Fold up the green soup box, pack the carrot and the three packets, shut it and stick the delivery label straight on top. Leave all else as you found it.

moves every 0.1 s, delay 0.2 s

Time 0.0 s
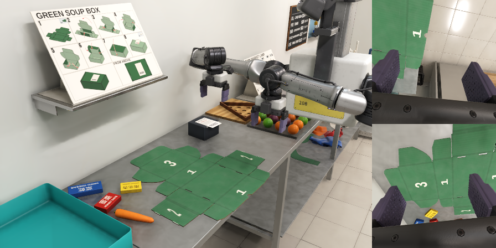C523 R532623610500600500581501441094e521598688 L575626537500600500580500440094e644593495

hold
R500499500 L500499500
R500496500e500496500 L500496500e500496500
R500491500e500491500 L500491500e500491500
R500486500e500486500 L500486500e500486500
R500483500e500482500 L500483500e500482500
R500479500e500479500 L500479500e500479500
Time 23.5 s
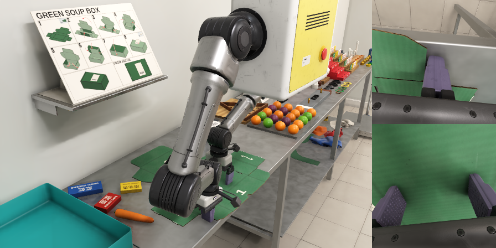C523 R533690555500600500578500437094e582608610 L520691493500600499434499425000e496614421

R499511499 L507483509507501506500
L505486508512501511500
L505487508515501513500
L506485509515501513500
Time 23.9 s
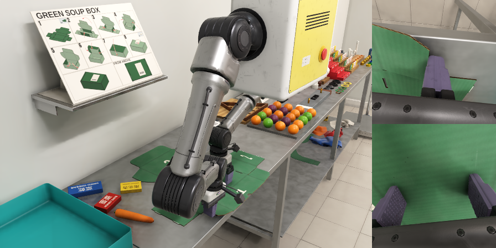C523 R533690555500600500578500437093e582608610 L521686494490599507434498425000e498614419

L509481512511501510500
L512478515507501505500e509504502
L516479519504501502500e509509510
Re497502497 L519484522501501500500
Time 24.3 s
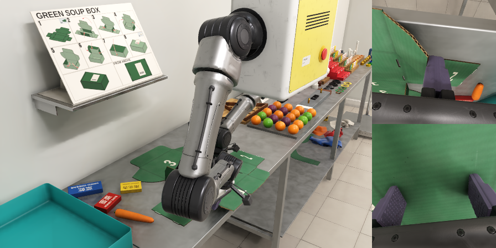C523 R533690555500600500578500437093e582608610 L525677500475594522434500425000e503614416

L522491526498500497500
L523499527497500494500
L522508526495501488500
L520516523494501484500
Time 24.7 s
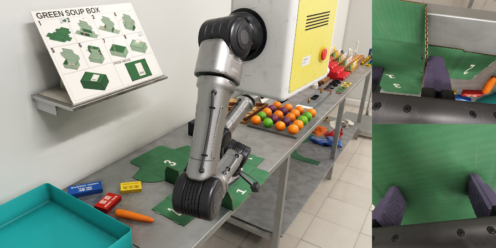C523 R533690555500600500578500437093e581608610 L533674509478595521434501425000e510620425

L516522519494501482500
L512525513495501482500
L505526506498501485500e492502512
L502523501500501491500
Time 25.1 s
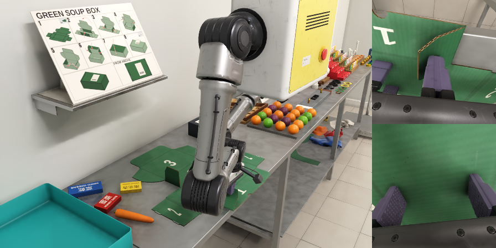C523 R533690555500600500578500437093e581608610 L540682518503599513434512426000e512624435

L499515497500501496500
hold
hold
L491480500497498503500
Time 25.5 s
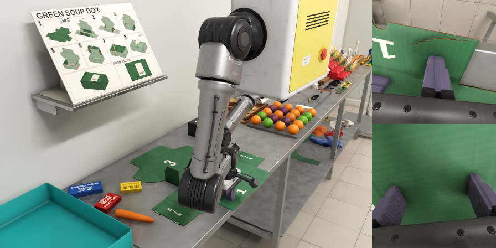C523 R533690555500600500578500437093e581607610 L540688519512598513435518427000e510624437

L481462503494495505500
L466465504493496506500
L454480500493498506500
L445491493494499505500e469493500
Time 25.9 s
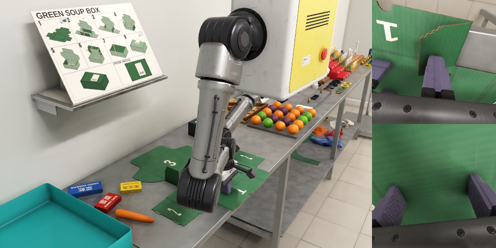C523 R533690555500600500578500437093e581607610 L531677520505600506437508423000e508624438

L446498487496499504500e467489493
L449505478497499503500
L454509471
L457511467499499500500
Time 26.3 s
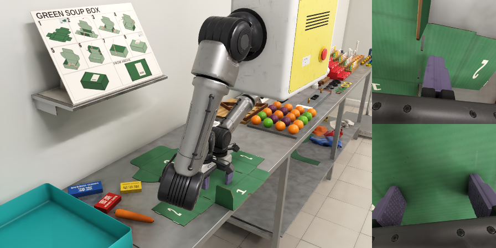C523 R533690555500600500578500437093e581607610 L509677514500600500438501421000e495620435

L458512465500498500500
L458512465
L460513466500498500500
L466520471
